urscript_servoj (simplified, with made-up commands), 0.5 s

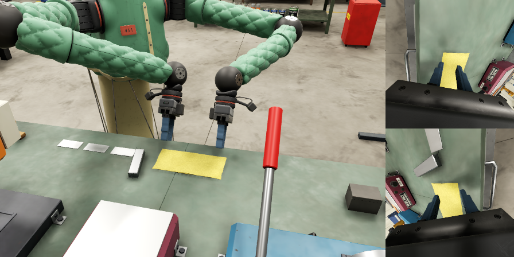R joints 107 33 -121 122 -116 89 45, 701 -150 50, 41 -40 -82, -60 56 -57, 50. L joints 83 35 -91 105 -114 55 120, 827 -24 47, 39 -41 -82, 57 -60 57, 30. Torso joints 673. Camera 1492 -519 636, -72 43 -54, 52 85 -2
right: servoj([1.8639, 0.5836, -2.1077, 2.1321, -2.0229, 1.5452, 0.7774])
right: rq_move(140)
left: servoj([1.4444, 0.6028, -1.5930, 1.8299, -1.9962, 0.9650, 2.0919])
left: rq_move(185)
set_torso([0.673])

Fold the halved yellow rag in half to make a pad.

right: servoj([1.9163, 0.6862, -2.1235, 2.1716, -2.0031, 1.4053, 0.3758])
left: servoj([1.5063, 0.5501, -1.6135, 1.7706, -1.7839, 1.0307, 1.6807])
